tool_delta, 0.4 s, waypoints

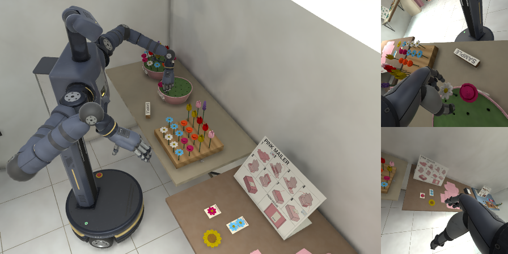R -154 824 687, 0 100 0, 100 0 0, 96, tips 15 -12 123, 21 106 124, 4 106 125, -13 107 122, -28 104 102. L -72 1215 1589, 12 96 24, 16 -25 95, 42, tips 15 -8 124, 15 -85 126, 6 -43 71, -10 -40 62, -22 -40 55. Base. Camera 1321, 5 70 71, 100 -7 0

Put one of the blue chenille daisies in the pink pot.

R500500500t500500500 L499497481501500500499t500500500i500500500m500500503r500500503l501501504 B500500500
